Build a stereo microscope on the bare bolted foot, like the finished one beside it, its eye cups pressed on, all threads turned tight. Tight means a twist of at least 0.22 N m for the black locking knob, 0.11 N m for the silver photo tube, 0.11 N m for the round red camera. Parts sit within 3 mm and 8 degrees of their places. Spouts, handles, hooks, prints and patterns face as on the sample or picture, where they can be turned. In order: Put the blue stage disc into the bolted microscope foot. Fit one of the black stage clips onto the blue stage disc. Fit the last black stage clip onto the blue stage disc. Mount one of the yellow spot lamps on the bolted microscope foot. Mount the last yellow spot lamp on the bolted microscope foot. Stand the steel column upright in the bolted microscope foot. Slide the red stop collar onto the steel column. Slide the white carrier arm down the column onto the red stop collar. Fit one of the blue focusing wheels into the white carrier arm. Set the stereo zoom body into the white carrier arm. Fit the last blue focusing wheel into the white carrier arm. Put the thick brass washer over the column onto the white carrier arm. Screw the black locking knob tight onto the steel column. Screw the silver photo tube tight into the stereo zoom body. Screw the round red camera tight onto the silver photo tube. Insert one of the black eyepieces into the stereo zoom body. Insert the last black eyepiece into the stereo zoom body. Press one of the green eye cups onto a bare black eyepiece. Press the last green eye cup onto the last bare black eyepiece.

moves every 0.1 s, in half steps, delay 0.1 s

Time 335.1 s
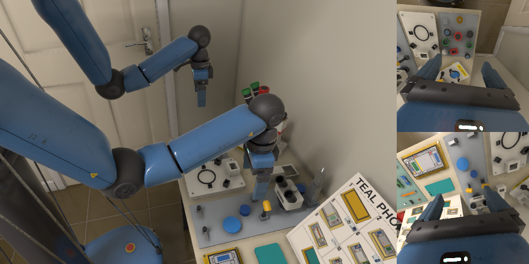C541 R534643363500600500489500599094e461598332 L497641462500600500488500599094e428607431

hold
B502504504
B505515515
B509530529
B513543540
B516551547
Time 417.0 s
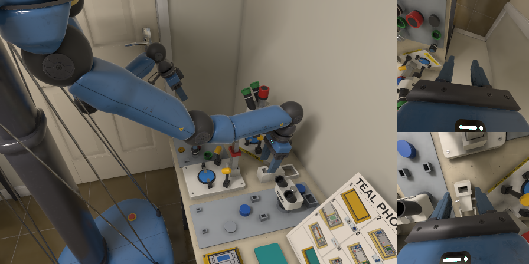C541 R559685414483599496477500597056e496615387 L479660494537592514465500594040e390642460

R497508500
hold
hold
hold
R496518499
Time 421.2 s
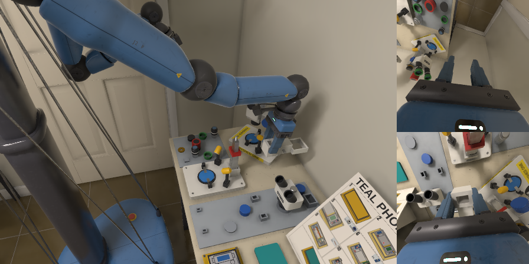C541 R557660414483598496477500597042e496578387 L479624494537592514465500594040e390606460

R500498500
hold
hold
R489488503503488497500
R473480504506472497500
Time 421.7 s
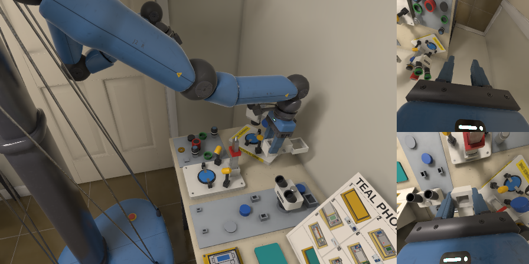C541 R556659414484599496474499596042e494581386 L479624494537592514465500594040e390607460

R460474503507456496500
R459468504510446496500
R462468504510440496500
R467470504509438494500
R473474504509436494500
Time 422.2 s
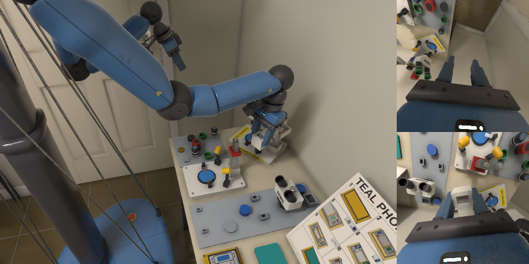C541 R546652415490599498429494570042e480593383 L479624494537592514465500594040e390607460

R477476503507436496500
R482476504506436494500
R482476504507434493500
R483476503506434494500
R484476501504436493500
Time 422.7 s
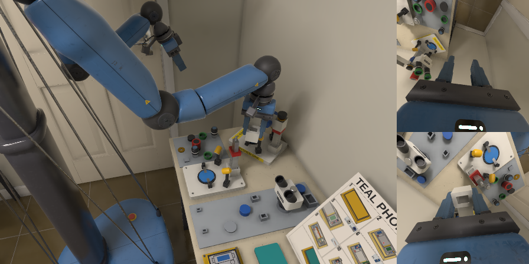C541 R541646416496600499401496514042e472597381 L479624494537592514465500594040e390607460

R484476501504436493500
R486476503503434494500
R486476503501434493500
R489476503501436493500
R487476501501436493500
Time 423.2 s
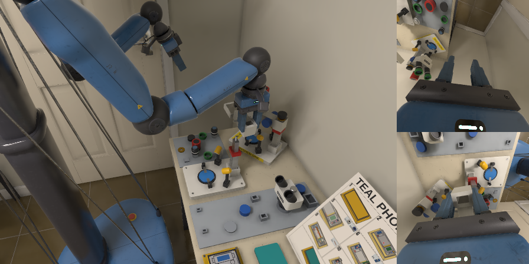C541 R537640417503600501411503454042e467600379 L479624494537592514465500594040e390607460

R487474501499436493500
R487474501499436493500
R486472503499436493500
R483472503497436492500
R483474503496438493500
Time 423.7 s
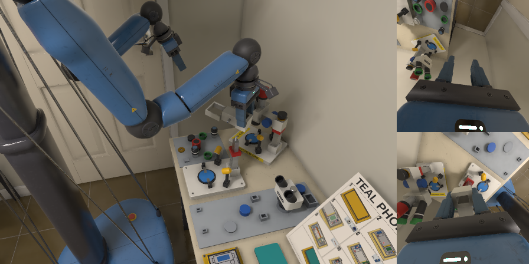C541 R534633417509600502450507414042e464601378 L479624494537592514465500594040e390607460

R482488501494444494500
R483506503496448493500
R489528503496446493500
R492546500494444494500
R497550500494452494500
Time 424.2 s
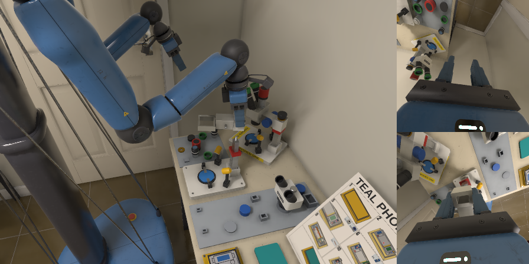C541 R530636418515599504503503400042e458603376 L479624494537592514465500594040e390607460

R499546501496466496500
R497540500497482497500
R499532499 L500500500
R500516500
hold
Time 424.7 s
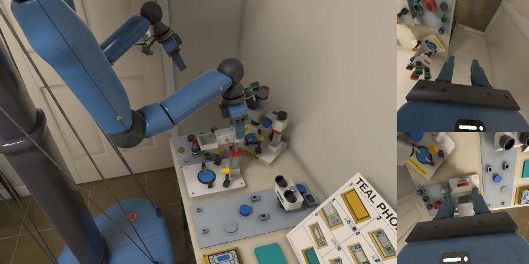C541 R530647418517598504525500403042e453605373 L479624494537592514465500594040e390607460

hold
hold
R499496499500500503500
hold
R500498500
hold
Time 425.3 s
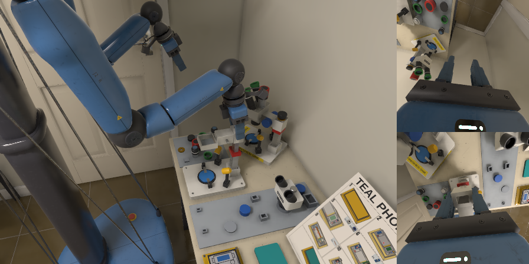C541 R529648418516599504525500403042e454605373 L479624494537592514465500594040e390607460

hold
R497504500
R494510500
R494514500
R497514500
R497508500500500500500
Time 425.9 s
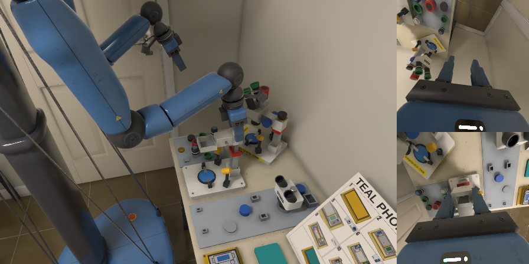C541 R529651418516599504524500403042e453605373 L479624494537592514465500594040e390607460

hold
hold
R500514500
R500530500
R499534499
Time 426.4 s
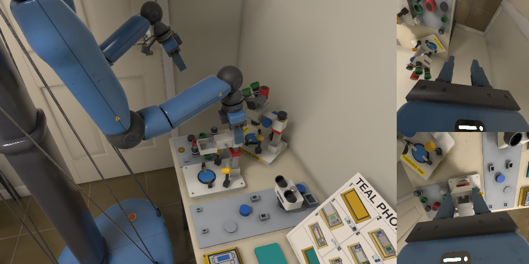C541 R529655418517599504524500403042e452605373 L479624494537592514465500594040e390607460

R499528499
R499522499
R499514501
R499506501
hold
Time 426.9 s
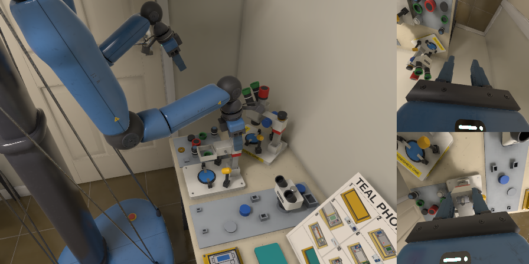C541 R529661418517598504524500403042e452605372 L479624494537592514465500594040e390607460

hold
R499502499500500500510
R499502499500500500508
hold
hold
hold
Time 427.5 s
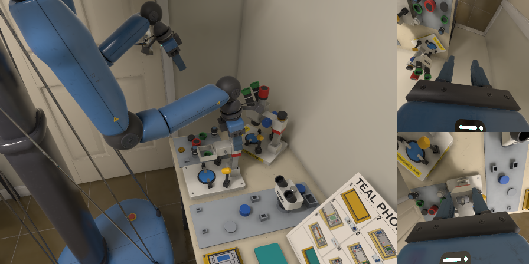C541 R529661418517598504524500403050e451605372 L479624494538592514465500594040e390607460

hold
hold
hold
R496478499
R493454499
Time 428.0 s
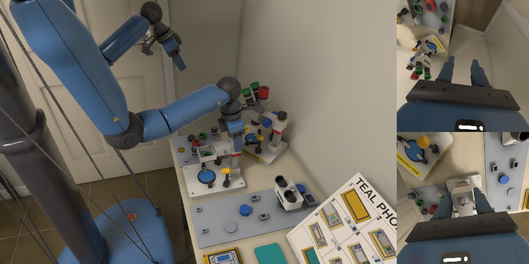C541 R529659418517598504524500403050e451605372 L479624494537592514465500594040e390607460

R490442499
R489440494500502500500
R492450480499506496500
R495470460497512492500
R499500436496522484500
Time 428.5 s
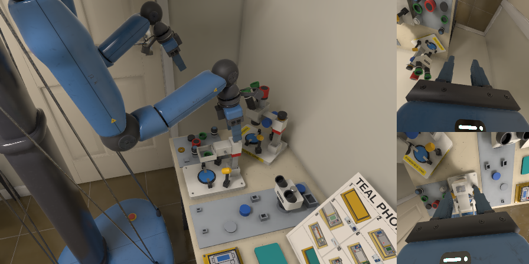C541 R526646415520598503521499402050e450605371 L479624494537592514465500594040e390607460

R507526417496532476500
R513540405499542465500
R513546402500546458500
R510544408500540463500
R509538415502530470500
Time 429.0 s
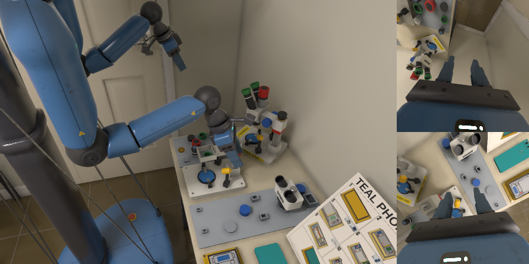C541 R529656388548587489482497402050e430607359 L479624494538592514465500594040e390607460

R506528435500518480500
R502520456500510489500
R502510479
R501502493
hold
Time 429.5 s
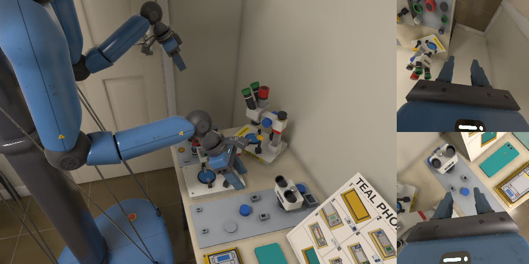C541 R530660378555582485473500404050e424606357 L479624494537592514465500594040e390607460

hold
R500500500
R500508500e500508500 L500508500e499508499
R500522500e500522500 L500522500e499522499
R500536500e500536500 L500536500e499536499
R500546500e500542500 L500548500e496540499
R500550500e500542500 L500550500e494540497
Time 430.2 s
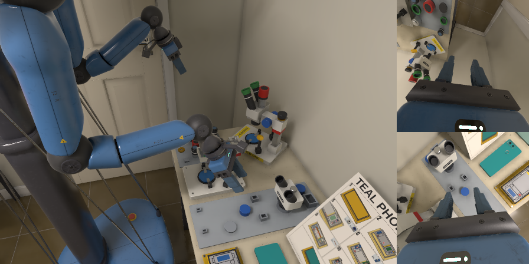C541 R530666378555582485473500404050e424613357 L479630494538592514465500594040e390613460

R500542500e500540500 L500542500e497540500
R500538500e500540500 L500538500e499540499
R500538500e500540500 L500536500e500540500
R500540500e500540500 L499540499e499540499
R500538500e500540500 L500538500e500540500
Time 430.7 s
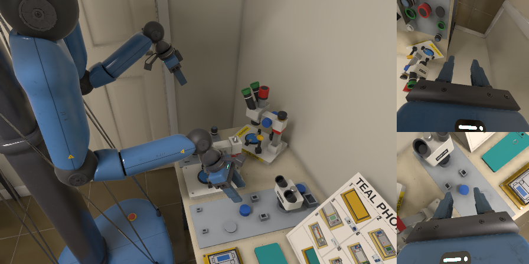C541 R530677378555582485473500404050e424622357 L479641494538592514465500594040e389622459

R500536500e500540500 L500536500e501540501
R500526500e499540499 L500526500e506540503
R500512500e499526499 L500512500e504526501
L500502500
hold
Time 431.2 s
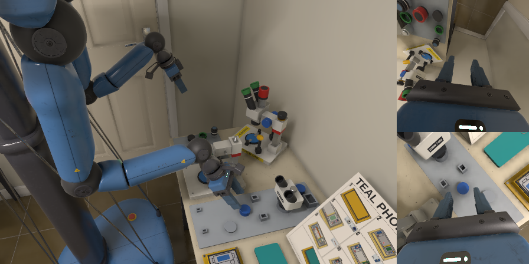C541 R530685378555582485473500404050e424632357 L479649494538592514465500594040e390632460

hold
hold
R500514500
R500526500
R507528499
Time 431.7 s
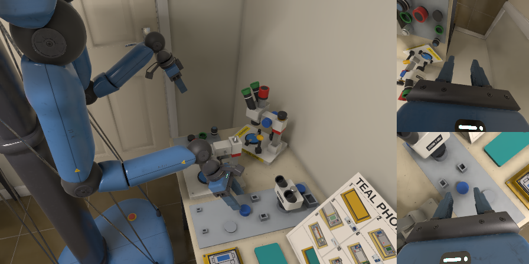C541 R530688378555582485473500404050e424632357 L479649494537592514465500594040e390632460

R511524497
R508516497
hold
hold
hold
hold
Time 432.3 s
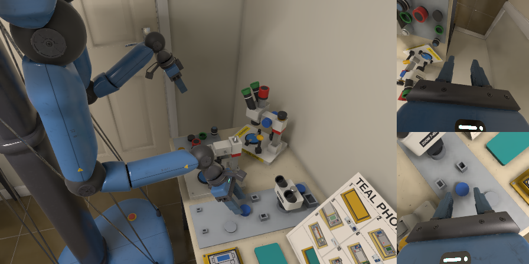C541 R531692377555582485473500404050e426632358 L479649494537592514465500594040e390632460

R510512499
R518526496
R518528496
R517522497
R508512497
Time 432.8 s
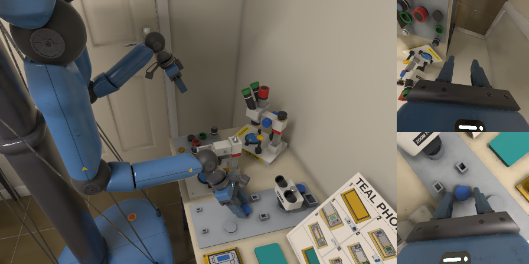C541 R535697377555582485473500404050e429632359 L479649494537592514465500594040e390632460

hold
hold
R500500500500500500460
R500500500500500500460
R500500500500500500460
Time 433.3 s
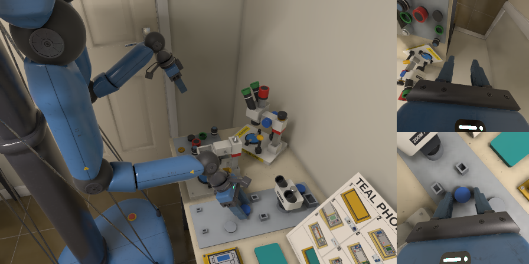C541 R536698377555582485473500404050e430632360 L479649494537592514465500594040e390632460

hold
hold
R500498500500500500465
hold
hold
R500500500
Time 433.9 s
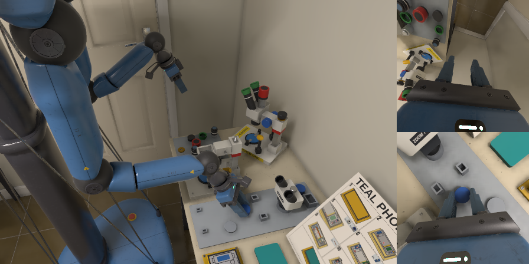C541 R536698377555582485473500404034e430632360 L479649494537592514465500594040e390632460

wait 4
R500478500497500497500
R500454500494498497500
R499432501489494497500
R499414504483490494500
R497404511477488491500
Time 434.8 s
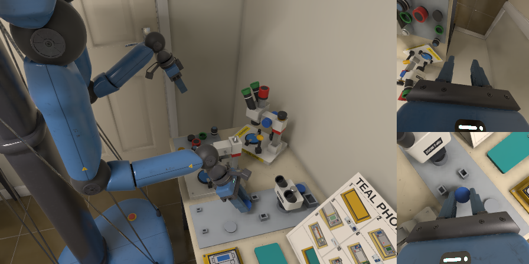C541 R536689377557580482475496403034e428632359 L479649494537592514465500594040e390632460

R496402516470486490500
R493400521463484489500
R491400528459484490500
R489406537451484490500
R486412545443482491500
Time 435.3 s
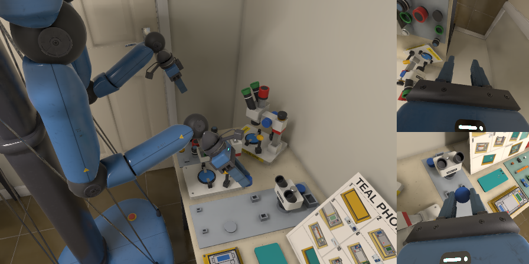C541 R533659383568565466488464407034e430632357 L479649494537592514465500594040e390632460

R480420556439484493500
R476432566438486494500
R471452576438490497500
R467472583439492498500
R467494586442496498500
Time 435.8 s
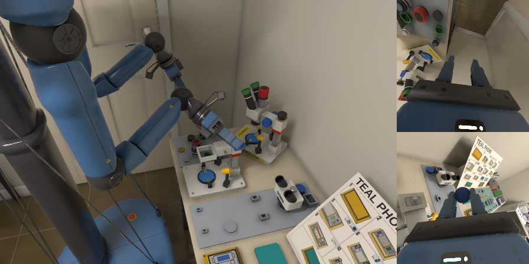C541 R527641401577535446496419441034e439632368 L479649494537592515465500594040e390632460

R466516585446500500500
R467536580453500501500
R470548575460502503500
R474556562469504503500
R479560549475504503500
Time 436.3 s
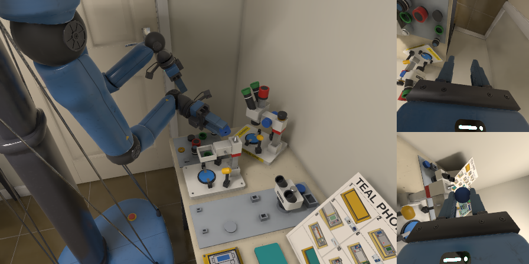C541 R517648423576507436496401484034e445628389 L479649494537592515465500594040e390632460

R484560535480502503500
R489554520486502503500
R494538500492502503500
R500518483
R504506482499500501500
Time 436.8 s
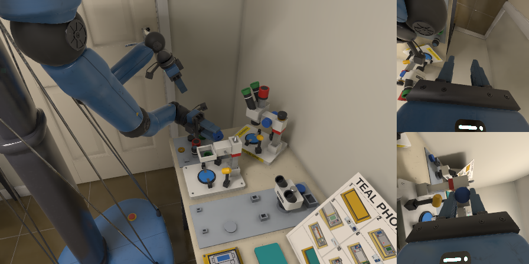C541 R514661429575498434497400499034e449622402 L479650494537592514465500594040e390632460

R501502490
hold
hold
hold
hold
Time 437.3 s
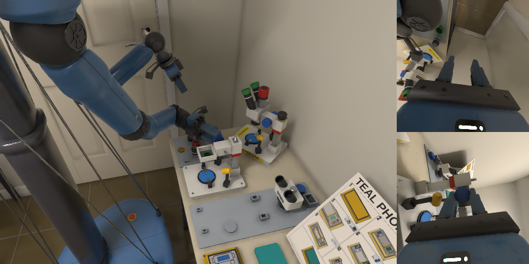C541 R514662427575498434497400499034e448623400 L479650494537592514465500594040e390632460

hold
R503498497503498500500
R506496494504494501500
R506498489
R504500482
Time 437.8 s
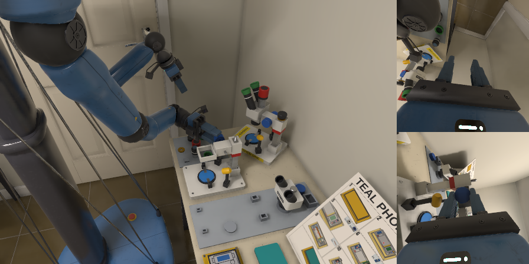C541 R515661426577500436498400497034e447625396 L479650494537592514465500594040e390632460

R504500482
R504498482
R507500479
R507500476
R507500479
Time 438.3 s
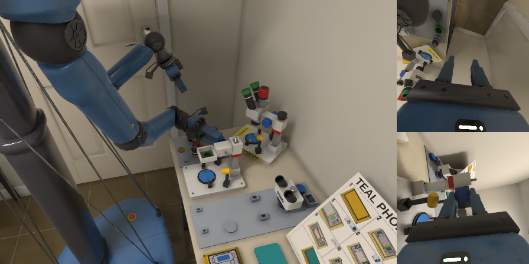C541 R516661423577500437498400497034e446626392 L478650494538592514464500593040e390632460

R506502480500502500500
R506502483
hold
R506502483
R507502479
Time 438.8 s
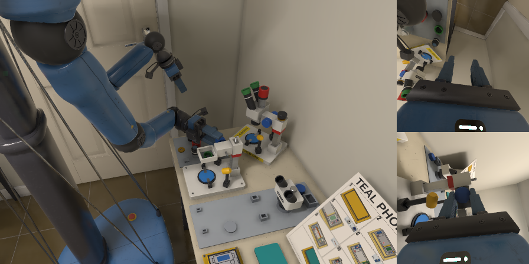C541 R516661423578500437498400497034e446627391 L479650494538592514465500594040e390632460

R509502475
R507502473
R509502472
R509502472
R509502472
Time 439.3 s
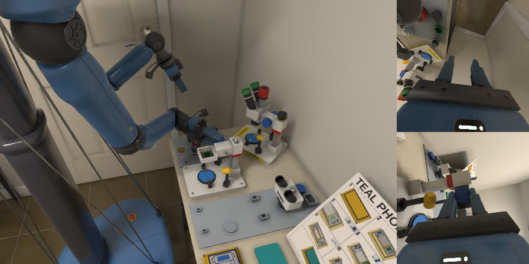C541 R517661421578501437498400497034e446628389 L479650494538592514465500594040e390632460

hold
R507502473
hold
hold
R504504482499508499500
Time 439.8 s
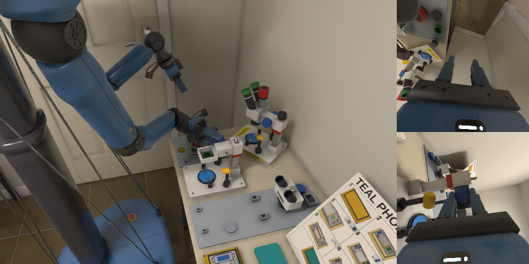C541 R517661421578501438498400497034e445628388 L479650495538592514465500593040e390632460

R501504490496510499500
R500504497497510500500
R497504503497510500500
hold
R499502499
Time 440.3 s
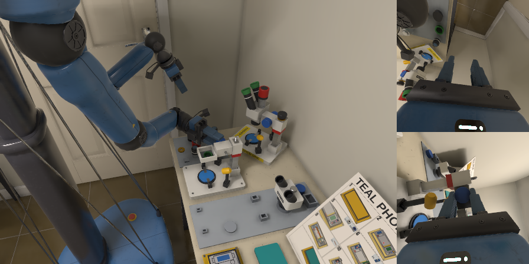C541 R516662421575498433497400499034e448625394 L479649493538592514465500594040e390632460

hold
hold
hold
R499502499500502503511
hold
hold
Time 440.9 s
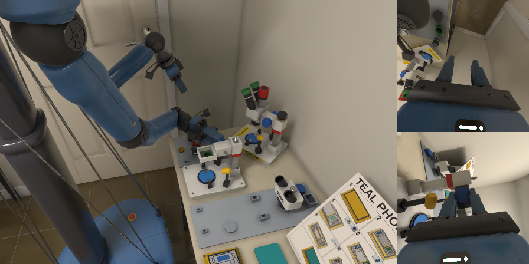C541 R516662421574499433498400499034e448625395 L479649494537592514465500594040e390632460

R499502499500500500500
hold
hold
hold
hold
R501498516503498500500
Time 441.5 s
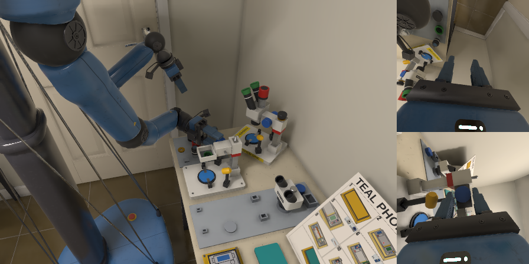C541 R516662421574499433498400499045e448625395 L479649494537592514465500594040e390632460

R503496531503496500500
R504496535503494500500
R504498533503494500500
R503498520
hold
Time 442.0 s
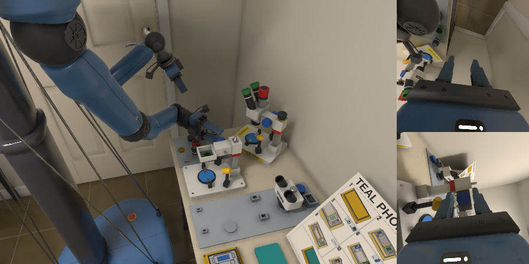C541 R517661428577500436498400497045e449623400 L479649494537592514465500594040e390632460

hold
R499500499500500500469
hold
hold
hold
